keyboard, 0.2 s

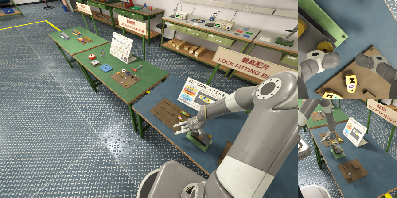R 321 825 355, -10 99 0, -99 -10 -1, 25, tips 0 -24 158, 30 121 160, 0 23 160, -30 122 160. Base. Camera 902, 0 77 64, 100 0 0

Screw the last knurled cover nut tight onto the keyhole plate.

> d16
